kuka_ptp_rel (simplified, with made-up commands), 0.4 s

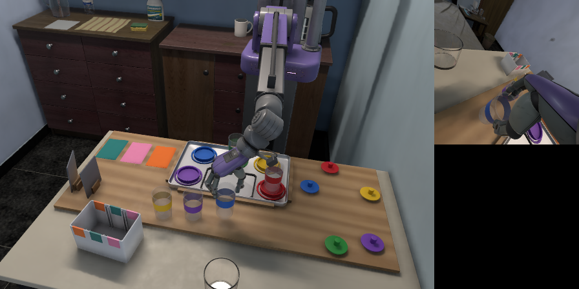R joints -8 87 283 -35 -74 72, 878 18 968, 0 0 -100, 52 -85 0, 52, tips 16 13 122, 24 80 123, 7 80 123, -9 29 70, -16 30 60. Torso joints 704. Base. Camera 1564 181 1662, -77 -22 -60, -29 96 2

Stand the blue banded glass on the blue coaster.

PTP_REL {A1 2.65, A2 1.49, A3 -77.7, A4 0.48, A5 -0.37, A6 -2.09}
GRIP(36.6)
SET_thumb({thumb_x 0.1, thumb_y -0.6, thumb_z 1.0})
SET_ring({ring_x 0.2, ring_y -0.5, ring_z -4.8})
SET_little({little_x -0.7, little_y 1.0, little_z -2.4})
